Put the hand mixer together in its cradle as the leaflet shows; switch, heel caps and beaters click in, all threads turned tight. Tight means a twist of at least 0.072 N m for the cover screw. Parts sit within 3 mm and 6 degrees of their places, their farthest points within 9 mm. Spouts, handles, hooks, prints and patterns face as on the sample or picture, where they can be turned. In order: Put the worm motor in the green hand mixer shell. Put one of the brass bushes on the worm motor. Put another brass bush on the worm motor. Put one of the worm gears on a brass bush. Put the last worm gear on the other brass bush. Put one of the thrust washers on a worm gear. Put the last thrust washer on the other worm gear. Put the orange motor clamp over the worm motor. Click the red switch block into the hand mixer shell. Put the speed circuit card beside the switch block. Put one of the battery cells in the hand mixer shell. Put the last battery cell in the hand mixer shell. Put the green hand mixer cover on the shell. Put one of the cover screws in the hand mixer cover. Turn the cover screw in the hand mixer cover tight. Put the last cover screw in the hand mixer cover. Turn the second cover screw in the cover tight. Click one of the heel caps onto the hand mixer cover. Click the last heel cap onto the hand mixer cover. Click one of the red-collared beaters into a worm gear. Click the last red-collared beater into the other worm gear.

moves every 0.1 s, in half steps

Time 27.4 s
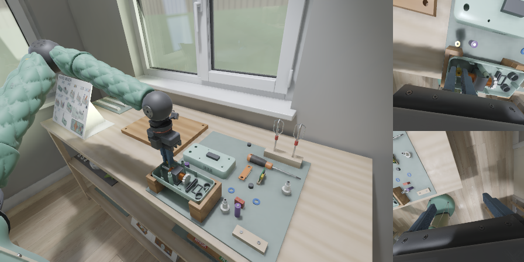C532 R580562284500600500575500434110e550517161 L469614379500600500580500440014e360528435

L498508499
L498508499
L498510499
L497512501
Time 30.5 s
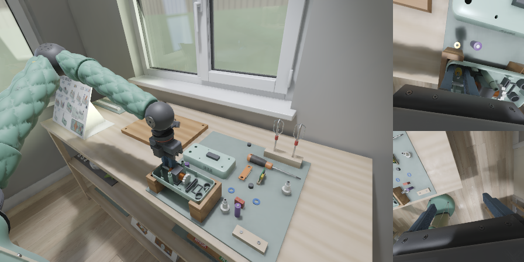C532 R580562284500600500575500434110e550517161 L469622379500600500580500440023e363531436

L497486501
L497470501
L498452499500508500500
L497442501500522500500
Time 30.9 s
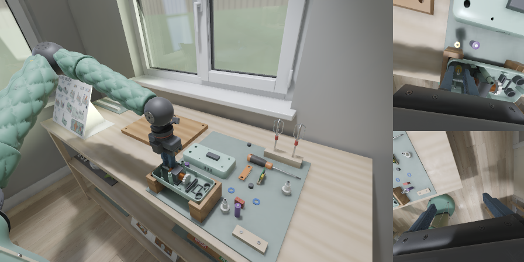C532 R580562284500600500575500434110e550517161 L469617379500600500579500439023e361530436

L499454506500552500500e496496498
L501474512500580500500e503512504
L505488516500598500500e505528512
L504496518500600500500e506536514
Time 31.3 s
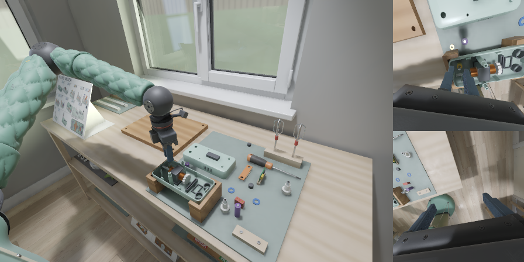C532 R580562284500600500575500434110e550517161 L470611381499600500539500408023e359531436

L504498518500602500500e506534514
L503500515500600500500e507532513
L504500513501598498500e505532512
L503502515500602500500e505532512
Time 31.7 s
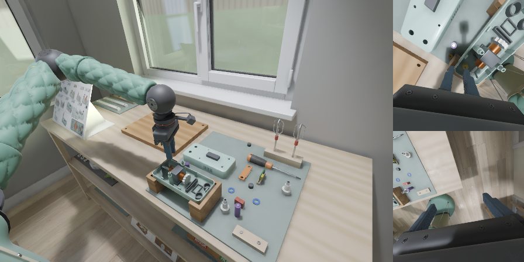C532 R580562284500600500575500434110e550517161 L471611385500600500468500405023e359537439

L503502515500602500500e505532512
L503502515500602500500e505532512
L503502515500600500500e506530510
L503504515500598500500e507528508
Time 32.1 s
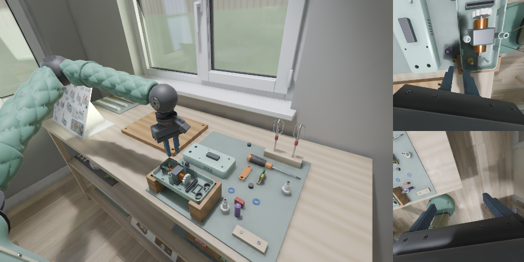C532 R580562284500600500575500434110e550517161 L472612388500600500413500451023e359543441

L504506513500602500500e509530509
L503506513500600500500e506530510
L502510514500594500500e507528508
L503512513501588498500e505528507
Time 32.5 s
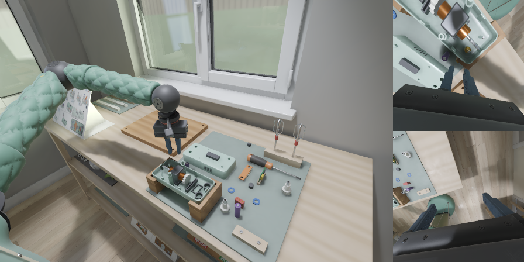C532 R580562284500600500575500434110e550517161 L474614391499600500402499520023e359548442

L500512509501576498500e506524505
L498514504500560500500e508524506
L499516502500534500500e509518505
L497516501
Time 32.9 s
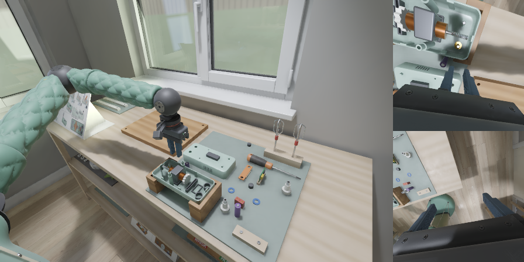C532 R580562284500600500575500434110e550517161 L474616392500600500418500558023e359552443

L497510501500502500500
hold
L498500499
hold
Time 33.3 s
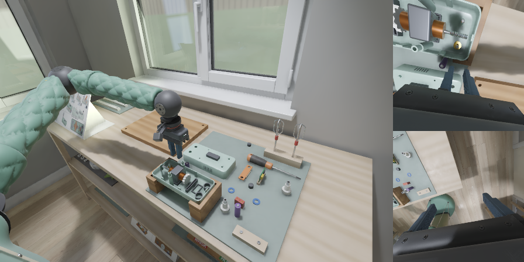C532 R580562284500600500575500434110e550518161 L474619392500600500420500560023e359553443

hold
hold
L497508501
L497522501
L496540498
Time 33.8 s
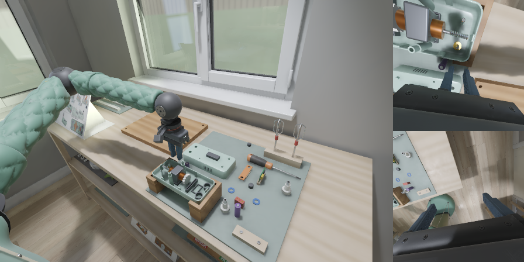C532 R580562284500600500575500434110e550518161 L474621392500600500420500560023e360555444

L496554498
L497558501e510528507
L497548501499500497500e510520503
L498532499e507520504
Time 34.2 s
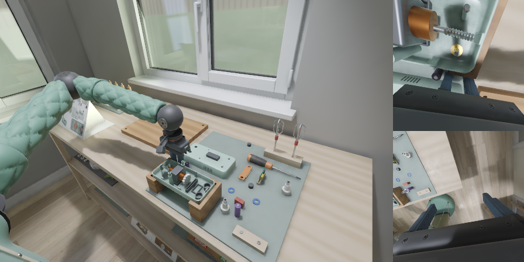C532 R580562284500600500575500434110e550517161 L474632392500600500420500560023e361559445

L498520499e507520504
L497508501e509508500
Le504502500
hold
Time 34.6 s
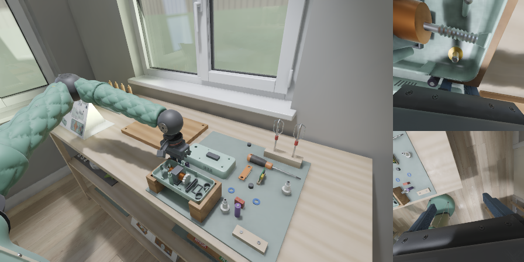C532 R580562284500600500575500434110e550518161 L474636392501600500420501560023e361561445

L498496499
hold
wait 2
L500498500
hold
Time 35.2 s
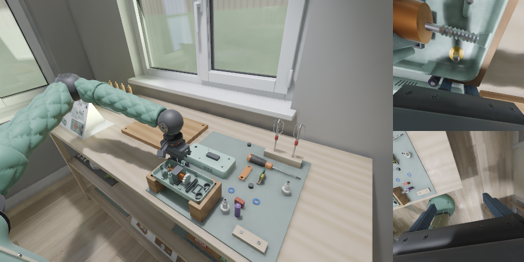C532 R580562284500600500575500434110e550517161 L474636392501600500420501560023e361561445

hold
hold
L497498501500500500477
hold
hold
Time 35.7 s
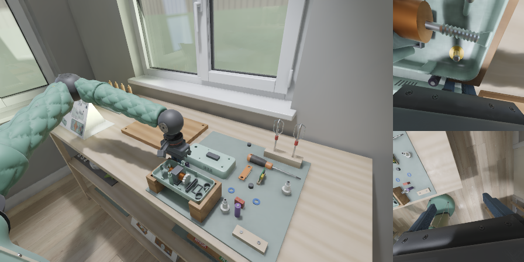C532 R580562284500600500575500434110e550517161 L474636392500600500420500560014e361561445

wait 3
L496484498
L496468498
L498442499
L498420499
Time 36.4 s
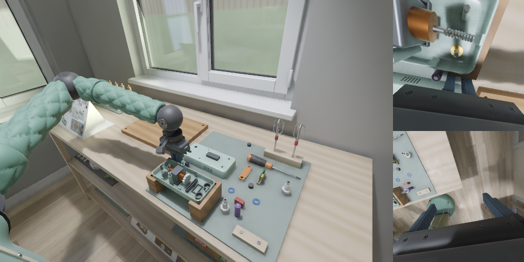C532 R580562284500600500575500434110e550517161 L474630392501600500420501560014e360559444

L498402499e497458492
L496398498500494500500e497450489
L492422489500460500500e501458489
L488452480500422500500e503464490
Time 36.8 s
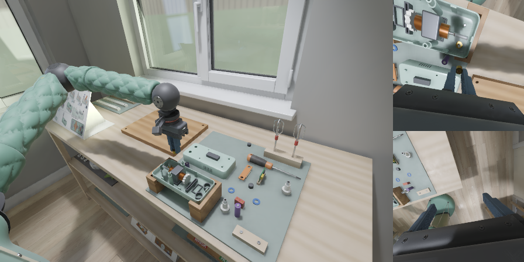C532 R580562284500600500575500434110e550517161 L474612392501600500417501556014e358549442

L485478477499402502500e504472493
L484486474500398500500e504474493
L484492474500398500500e504476493
L482492473500396500500e504474493
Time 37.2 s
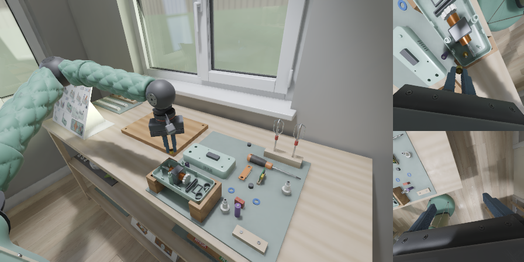C532 R580562284500600500575500434110e550518161 L472608387500600501401501490014e358542440

L484492474500398500500e506474492
L485494477500398500500e505472491
L485496477500398500500e505472491
L485496477498398499500e505474489
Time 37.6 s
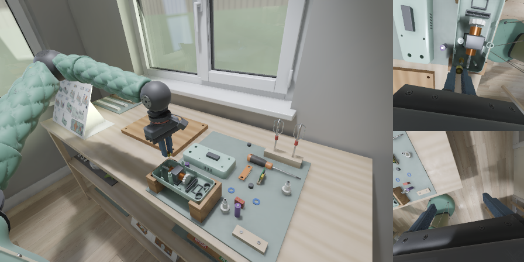C532 R580562284500600500575500434110e550517161 L468607381500600501440501420014e357536438

L485496477498396499500e506472488
L483498476499398502500e505472489
L483496476499398502500e506468488
L484498474500398500500e505468487
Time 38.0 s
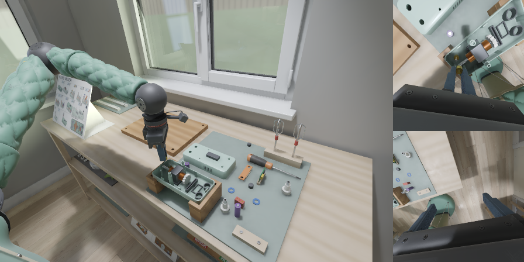C532 R580562284500600500575500434110e550517161 L466607376499600500511500401014e357529435

L484500474500402500500e504470488
L482504473500408500500e506472488
L487508478500420500500e510476489
L490514484500438500500e512486495
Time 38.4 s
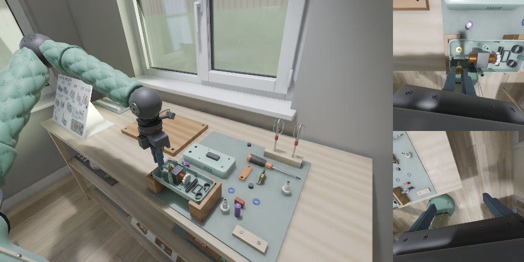C532 R580562284500600500575500434110e550517161 L463608371499600500570500428014e357522432

L493516492498466499500e509498500
L495518497499486497500e507506504
L497512501e509510505
L497504501
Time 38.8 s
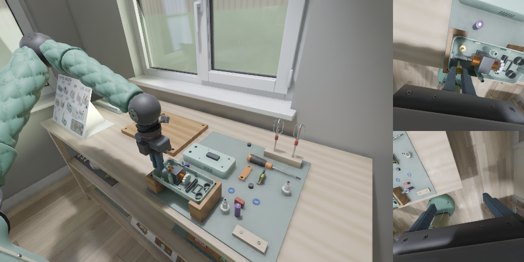C532 R580562284500600500575500434110e550517161 L462612370500600499581500441014e358522432

hold
hold
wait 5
L498500499
L497502501502500501500
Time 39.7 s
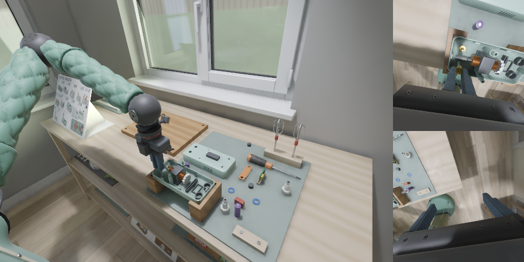C532 R580562284500600500575500434110e550517161 L462612370500600499580500441014e358522432

L497506501
L497508501
L498510499
L496510498
